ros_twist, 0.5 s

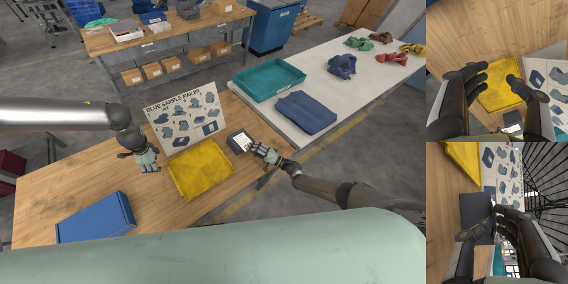R 550 -262 862, 62 79 -1, 1 0 100, 0, tips 0 -9 144, 23 3 146, 0 5 147, -23 3 146. L 457 220 966, 10 1 -99, 99 0 10, 33, tips 0 26 145, 23 -24 147, 0 -25 147, -23 -24 147. Base. Head -6 56. Camera 125 -8 1586, 55 -6 -83, -10 -99 0

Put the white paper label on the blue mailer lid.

right_twist: {linear: {x: -0.021, y: -0.010, z: 0.011}, angular: {x: 0.00, y: 0.00, z: 0.00}}
right_gripper: {position: 0.000}
right_thumb: {thumb_x: 0.000, thumb_y: 0.000, thumb_z: 0.000}
right_index: {index_x: 0.000, index_y: 0.000, index_z: 0.000}
right_middle: {middle_x: 0.000, middle_y: 0.000, middle_z: 0.000}
right_ring: {ring_x: 0.000, ring_y: 0.000, ring_z: 0.000}
left_twist: {linear: {x: 0.000, y: 0.000, z: 0.000}, angular: {x: 0.00, y: 0.00, z: 0.00}}
left_gripper: {position: 0.032}
left_thumb: {thumb_x: 0.000, thumb_y: 0.000, thumb_z: 0.000}
left_index: {index_x: 0.000, index_y: 0.000, index_z: 0.000}
left_middle: {middle_x: 0.000, middle_y: 0.000, middle_z: 0.000}
left_ring: {ring_x: 0.000, ring_y: 0.000, ring_z: 0.000}
cmd_vel: {linear: {x: 0.000, y: 0.000}, angular: {z: 0.000}}
head: {pan: 0.00, tilt: 0.00}
